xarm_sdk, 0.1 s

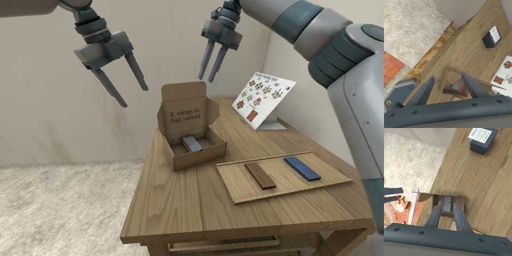R 689 -144 307, 10 32 -94, 20 -93 -29, 35. L 628 117 265, 27 -26 -93, 66 -65 38, 86. Base. Head -8 28. Camera 145 -12 389, 87 -12 -48, -14 -99 0
right.set_servo_cartesian([689.0, -143.8, 307.3, -162.7, -9.2, 9.3])
right.set_gripper_position(232)
left.set_servo_cartesian([627.6, 116.8, 265.1, 157.9, -0.2, 45.9])
left.set_gripper_position(569)
base.move(0.0, 0.0, 0.0)
head.move(-8.1, 28.4)

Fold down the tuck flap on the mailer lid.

right.set_servo_cartesian([705.4, -91.3, 323.8, -163.8, -10.8, 15.5])
right.set_gripper_position(0)
left.set_servo_cartesian([640.0, 130.5, 264.9, 156.9, 1.7, 48.7])
base.move(-0.1, -0.1, 0.0)
